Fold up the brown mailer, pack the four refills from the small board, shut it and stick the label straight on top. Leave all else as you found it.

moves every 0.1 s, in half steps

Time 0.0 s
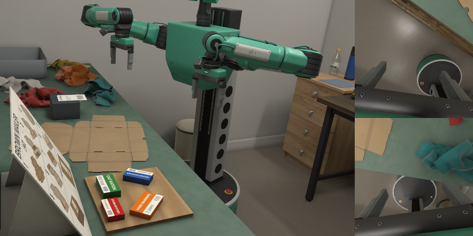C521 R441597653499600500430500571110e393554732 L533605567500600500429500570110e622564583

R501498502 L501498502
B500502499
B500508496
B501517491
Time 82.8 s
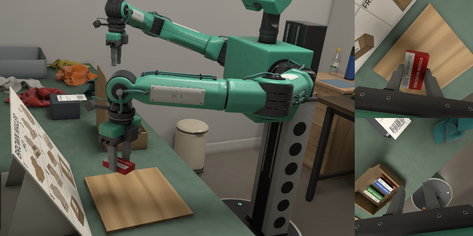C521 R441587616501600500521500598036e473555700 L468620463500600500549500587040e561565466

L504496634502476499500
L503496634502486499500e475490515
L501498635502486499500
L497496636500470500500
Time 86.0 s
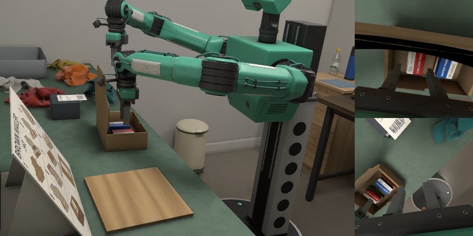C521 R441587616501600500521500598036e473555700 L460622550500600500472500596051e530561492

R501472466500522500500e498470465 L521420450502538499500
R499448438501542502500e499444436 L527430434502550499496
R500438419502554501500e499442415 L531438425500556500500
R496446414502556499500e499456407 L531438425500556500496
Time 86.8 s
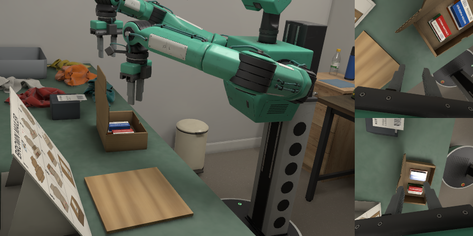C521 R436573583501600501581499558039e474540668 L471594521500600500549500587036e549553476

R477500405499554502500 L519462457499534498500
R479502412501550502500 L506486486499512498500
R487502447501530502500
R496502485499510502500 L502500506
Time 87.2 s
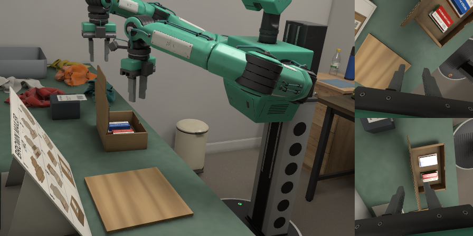C521 R433573567501600501594499533039e477540647 L473592517500600501557499582036e553552474

hold
R502498506498500501500
hold
hold
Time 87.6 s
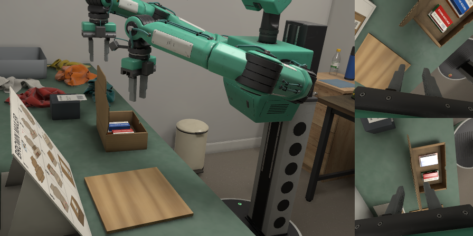C521 R433573568501600500594499533039e477540647 L473591518500600500557500582036e553552474

hold
hold
L502496506
R502496506
hold
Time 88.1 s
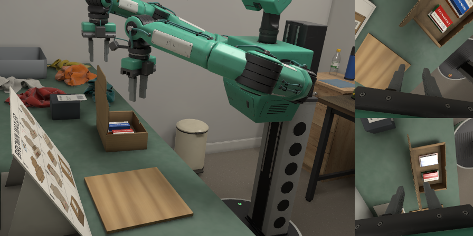C521 R433573568501600500594499533039e477540647 L473591518500600500557500582036e552552474

L501498504
hold
hold
R506524500
R508548500499500502500
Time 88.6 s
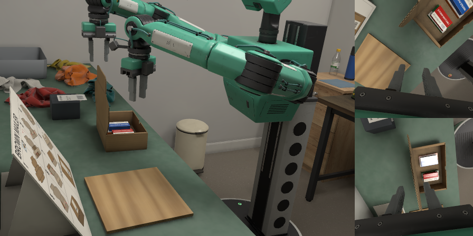C521 R433575568500600500594500533039e477541648 L473591518500600500557500582036e552552474

R507556502
R503548503
R503546503
R503542503500502500461
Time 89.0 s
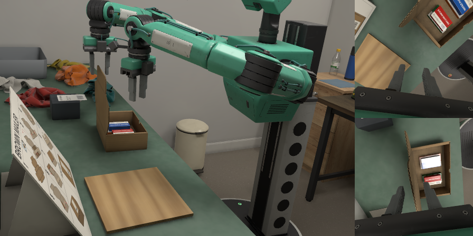C521 R434587568500600500594501533039e474546651 L473591518500600500557500582036e552552474

R502526501
hold
hold
R503498503499500502500
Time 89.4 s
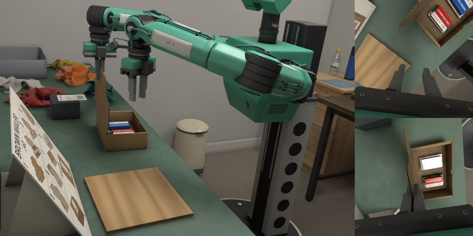C521 R434590567500600500595500532002e473548652 L473591518500600500557500582036e552552474

R501504502496500509500
R499508502493500521500
R496510501488500539500
R494512502482500555500e499476565
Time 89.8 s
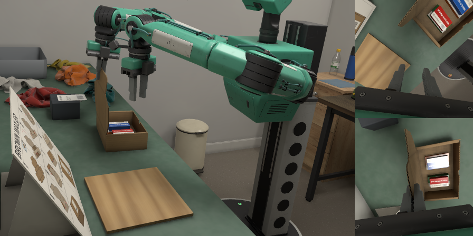C521 R433590567484599494593517532002e473546658 L473591518500600500557500582036e552552474

R492512502481500564500e503474563
R490514501480500568500
R487514499480500568500
R487516499479500566500
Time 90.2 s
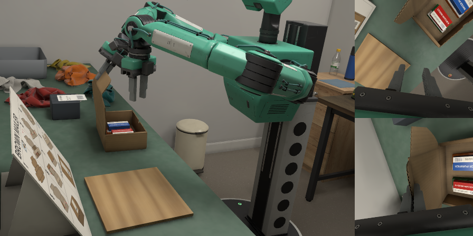C521 R432591567440577479573563525002e474540670 L473591518500600500557500582036e552552474

R487516499479500566500
R493516498482500555516
R507506504501500502500
R526490511517500451523
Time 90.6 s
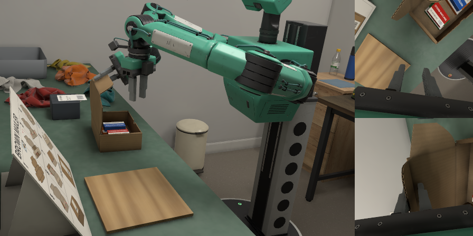C521 R431593567419552473549585517019e473541672 L473591518500600500557500582036e552552474

R550454517514500454500
R566438527506498477503 L501496504501504502500
R546448552504498478500 L483496505505518505500e488500508
R515466575504496463500 L460496507508532508500
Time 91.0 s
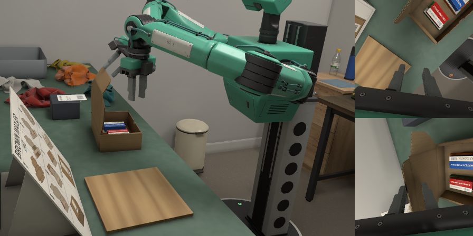C521 R441583573435572476569569523032e476534678 L471591518499600502561499579036e552552475

R488484591503496451500 L446496509511540509500
R473496597503496445500 L445498511511544509500
R462506587505494438500 L449496510511544509500
R453518567507494436504 L452494507511542511500
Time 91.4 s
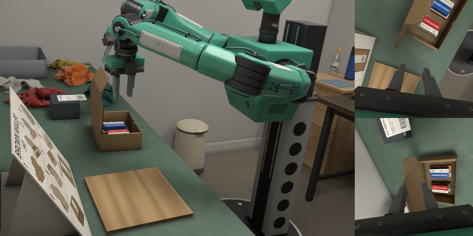C521 R436581591469592477589537528032e476540693 L460591520495599511583498556036e546555478

R442534529505494438500 L450494506511542511500
R439546498504494447500 L451498503509538510500e466510528
R461532488503496468500 L470498504506524507500e477502521
R489512497501500489500
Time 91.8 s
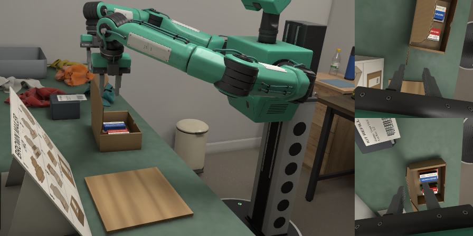C521 R424589594506598480594501533036e471549683 L450591521493598519594500533036e540557483

R505496503 L507494502501502502500
hold
hold
hold
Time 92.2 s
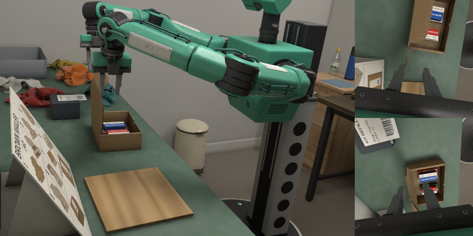C521 R425589594506598480595501532036e471549683 L450590521492598520595501532036e540557482

hold
R502498499 L504498499
R504498499 L504498499
hold
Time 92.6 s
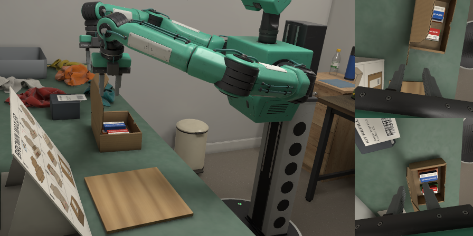C521 R425589594506598480595501532036e471550683 L450590521492598520595501532036e540557482

R502498499
hold
hold
R488522493501500502500 L484520500499500502500
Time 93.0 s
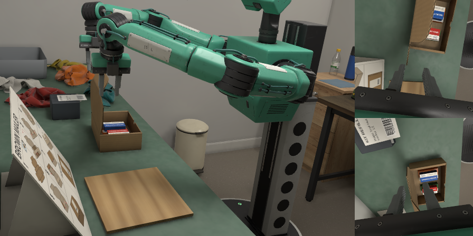C521 R424589593506598480595501532036e471550682 L450590520493598520595501532036e540557482

R477544484499500502500 L469542500
R481552485499500502500e492522477 L472552504
R493542490 L485542506
R504532493 L498534509
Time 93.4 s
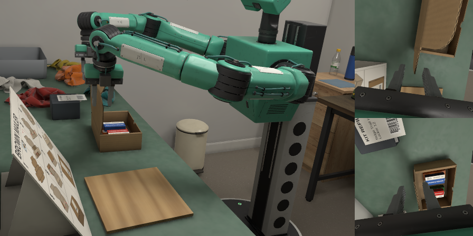C521 R420599590505598479595502532036e470553679 L444600521492598519595501532036e537562485

R507530494500500500464 L503530510501500502464
R503520497 L502522506
hold
hold
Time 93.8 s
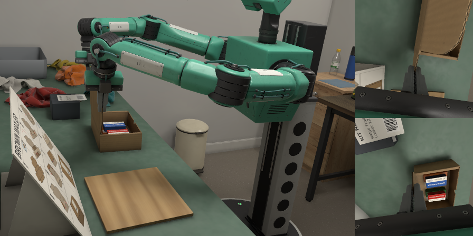C521 R421603589505598480595502532002e469556679 L444605522492598520595502532002e537564484

R504498501501504502500 L502498501498496501500
R509498502500520500500 L507498504500480500500
R514498504500538500500 L512498507501462502500e513492488
R519498503498554501500 L517498510501446502500e517488485
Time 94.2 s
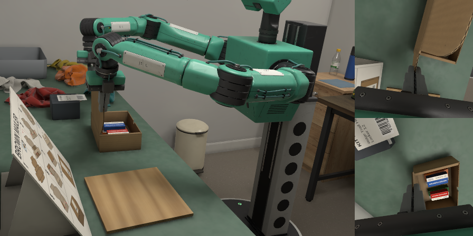C521 R422603590502598479598502519002e469555681 L446605522489598518589502545001e539563482

R523498502498566501500 L520498513500434500500e515488487
R527498499500574500500 L519498517502426499500e514490490
R526498495499580498500 L518498520502422499500e507488496
R526498490499580498500 L515498523502420499500e499484504
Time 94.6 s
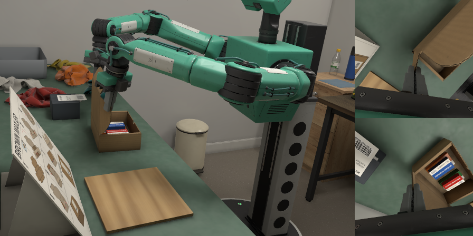C521 R427603589491597479594502466002e471550685 L449605526480597511555502584001e543560479

R524498489499580498500 L511498524502420499500e493482510
R523498485499580498500 L509498524502420499500e486484516
R518498482499580498500 L505498526502420499500e478482525
R515500481500576500500 L503498524502424499500e477482527
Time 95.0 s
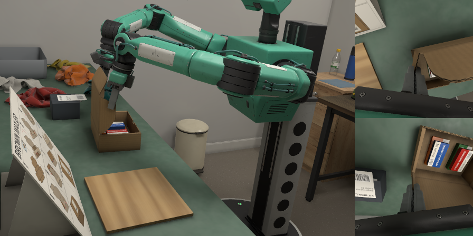C521 R431603586481597487560501420002e473543681 L451605531477597499499501600001e541556482

R514500484497568503500 L502500522501432504500e480486524
R524510497489544522500 L518510518496456522500e507494496
R539522512485518542500 L535522515487482543500e534502467
R545530519484504552500 L544530510484496552500e546508456
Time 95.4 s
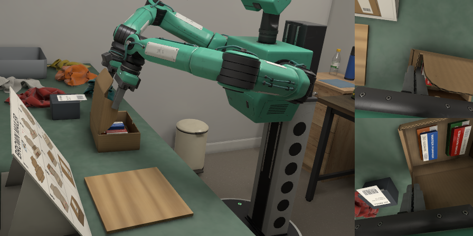C521 R436605584462592487531500405002e475537681 L454607535462592487467500594002e543554481

R543536519484500552500 L542536509484500552500e534522466
R536540517484500552500 L537540506482498553500e522534473
R532544516484502552500 L535544507482498553500e511540480
R527546515484502552500 L530548504484498552500
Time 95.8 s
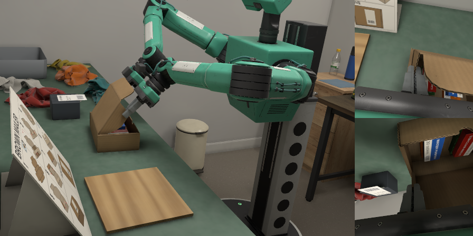C521 R444613587430567476532500405002e476536683 L461615538430567476467499595002e548559475

R524544512483502549500 L526546503485498550500
R515528508488502530500 L517530501490498532500
R507510504494502510500 L508512500497498511512
R504500505
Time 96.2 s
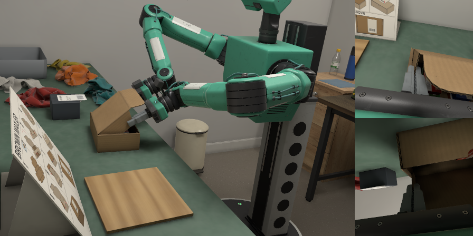C521 R447620588416547472532499405002e472544679 L464621539416546472468499595003e547568474

hold
hold
L507496502
L527484507
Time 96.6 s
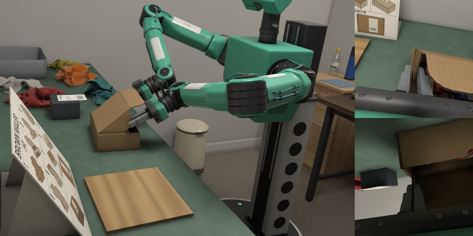C521 R447619588416547472531499405002e472544679 L465621539416547472467498594014e548568474

L548474507501502498500e520482488
L554476477511512487500e574474454
L546486441519520472500e622472432
L521500440527520455500e608466447
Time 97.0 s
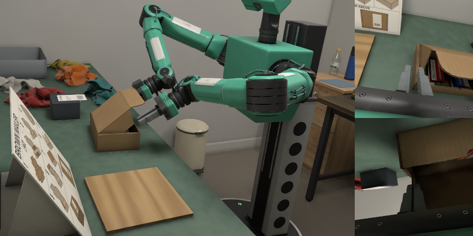C521 R447619588416547472531499405002e472544679 L475617534420557482474495596014e562563466

L493510460532514443500e552474479
L472514481534508436500e498502501
L462518490534506430500e460526513
L456524506535506426486e417528538
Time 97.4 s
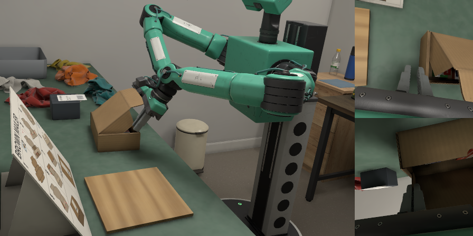C521 R448619588416547472531499405002e472544679 L470620527453588504476482595014e565563464

L447532532531504427500e385524564
L452538545523502442500e387524571
L470538533512502468500e429524549
L490536515503500489500e467518524
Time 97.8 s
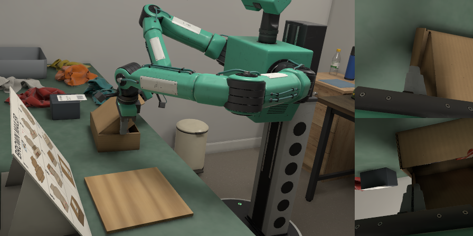C521 R447619588416547472531499405002e472544679 L460628533492597521469477592000e545567476

L500536506
L502534506
hold
L503532503
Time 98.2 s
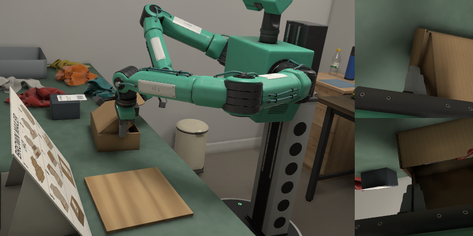C521 R448619588416547472531499405002e472545679 L460630534492597522469476592000e544569477

hold
hold
R500500500498500501512
hold
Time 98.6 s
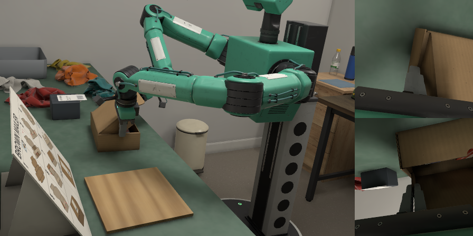C521 R448619588416547472531499405013e472545679 L460630534492597522469476592000e544569477

hold
hold
R509492504
R532480512e507480502
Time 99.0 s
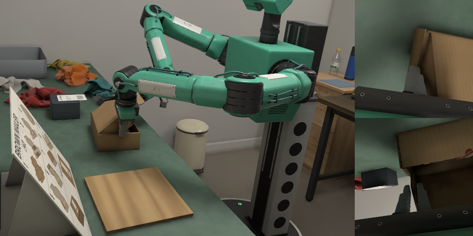C521 R449619589416547472531498405014e472545680 L460630534492597523469476592000e544569477

R547470518512488499500
R542474517539464497500
R530482517560446498500e535436542
R527484515568438498500e533450551
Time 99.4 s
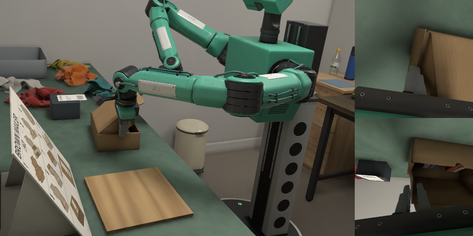C521 R458614593425557466556526421014e477534685 L460630534492597523469476592000e544569477

R527482515569438495500e532458547
R527482515569438495500e527464538
R527482513569436495500e532454516
R527484513567436496500e531452498
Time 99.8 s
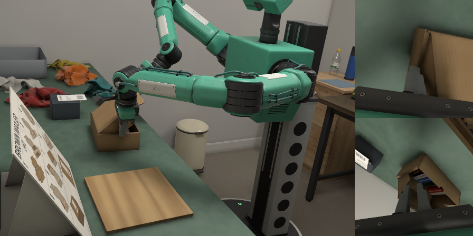C521 R464610596442576470582552475014e484525693 L460630534492597523469476592000e544569477

R525484508567436496500e520466490
R523486502565434494500
R518488497551430488500
R516488491531426477500e487528529
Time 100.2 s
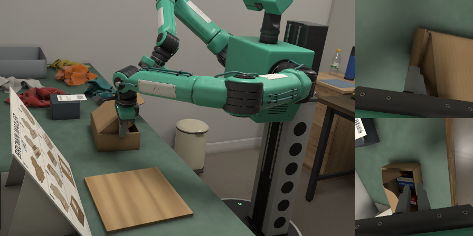C521 R469607596460589480581545537014e488519690 L460630534492597523469476592000e544569477

R513490488517422466500e462576550
R510492485511418459500
R509494481511416457500
R509492474511416457500
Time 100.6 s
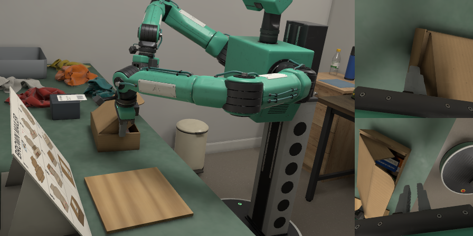C521 R471605592501597477553519582014e480534696 L460630534492597523469476592000e544569477

R511492472511416457500
R511492472511416459500e463554419
R511494474511416459500e470546400
R509494474511418459500e480532385
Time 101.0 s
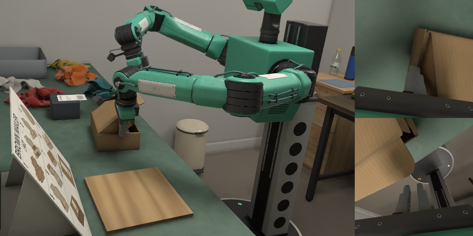C521 R474603587539592499498502600014e472546681 L460630534492597523469476592000e544569477

R506502469511428459486e487538379
R500514456508452462500e491546380
R496532455507474473500
R497544476504490493500
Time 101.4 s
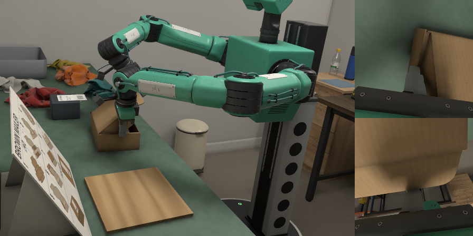C521 R474607578556580519467500595000e470554657 L460630534492597523469476592000e544569477

R496552495498498509500
R490554501493502521500
R483554499491502527500
R476550494489500534500e500490516
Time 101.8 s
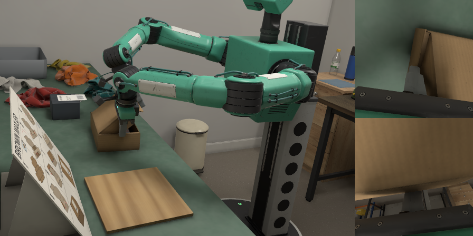C521 R472618577543589515468500595000e470557658 L460630534492597523469476592000e544569477

R469544492486500539500e503480518
R464536491485500544500
R466530491487500541500
R473526493488500530500
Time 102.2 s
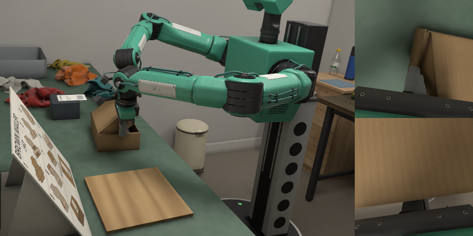C521 R466625575516599506468500595000e470552661 L460630534492597523469476592000e544569477

R482526497493500519500
R492528500496500509500
R498528501
hold
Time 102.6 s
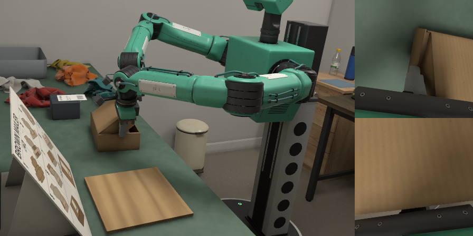C521 R465628575509600503467500595000e470552663 L460630534491597522469476592000e544569477

hold
L503496497499500498500
L506458492501500498500
L505420495502500501500
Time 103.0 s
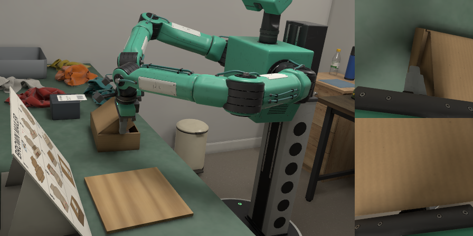C521 R464628575509600503468500595000e470552663 L460624533492597524469475592000e545568476

L502406501505500503500e506460500
L487430527
L470460550504500501500
L473496560504500501500
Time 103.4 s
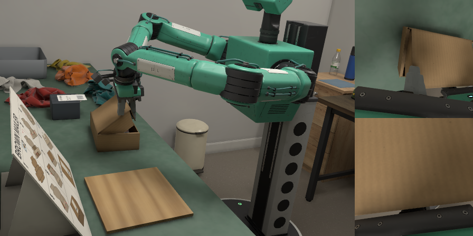C521 R464628575509600503468500595000e470552663 L457612539491596527469472591000e543562479

L488518553
L505530532
L516534520
L520534511
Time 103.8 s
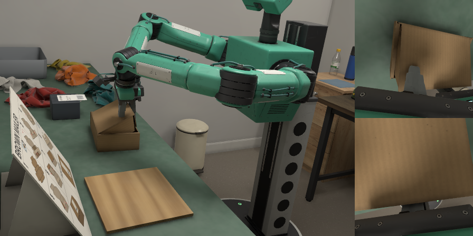C521 R464628575509600503468500595000e470552663 L458617545490596527469471591000e540564481

L517532508e508510492
L510522506
R505512505500500500500
R519484517496500509500
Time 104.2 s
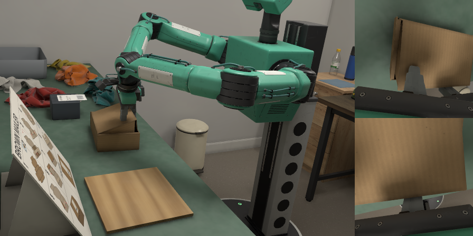C521 R465628575508600502468500595000e470552663 L459620545490596527469471591000e541565480

R535454536493502519500e514446548 L505508503
R532434553486508525500 L507516504
R510438564480520524500 L510526506
R465458568471536514500 L507536504
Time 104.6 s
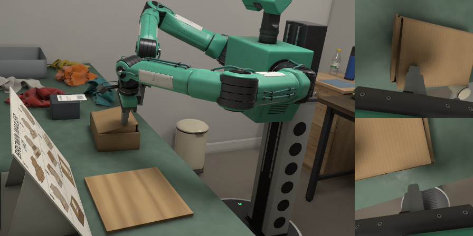C521 R468616586490599490477507597000e474540679 L460624546490596527469471591000e541566479

R426474569460550507514 L505536503
R407484568455558504500 L503536503
R405486568455560504520e526528615 L502532501
R406484566456560506500e529530604 L502520501
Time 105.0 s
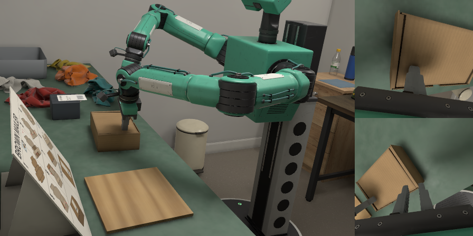C521 R448612600477591466517538591020e478545706 L460629546490596528469471591000e541569479

R406482566456560506506e530536593 L504508501498504501500
R404484566456558506500 L504482499489524499500
R404484566456558506505 L500454494479544500500
R406482566456560506500 L484440482475552499500e469456538
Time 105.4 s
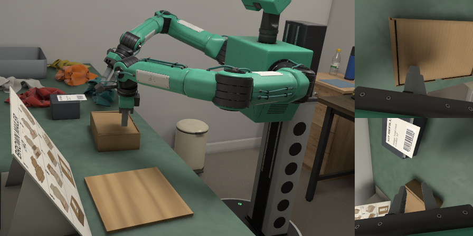C521 R427609614456576452549565558031e485553725 L460624545495598519490480597000e539567481

R412488562457558508503 L470444469473554499500e463458546
R429516549466546505500 L461454459473554499500e467466545
R452540534476532505500 L461464459473550501500
R476534517488516503500 L475478472484532500500
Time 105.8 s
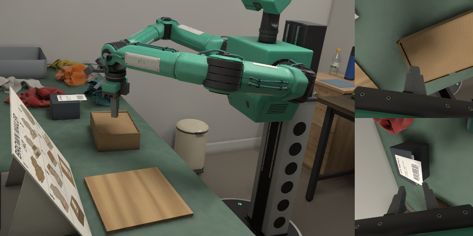C521 R413614624439564452560576526034e488561732 L452615538500600501526499597000e533558490

L492490488
hold
hold
hold
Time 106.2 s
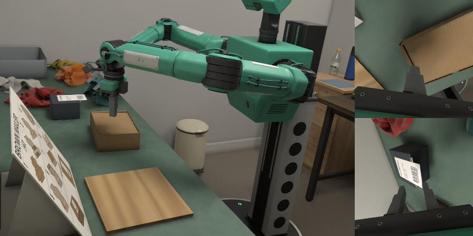C521 R413614624439563452560576525034e488563733 L451614537500600500528500596000e532558491

hold
R482532488500504500500
R464560477
R463560471500502500500e463520450
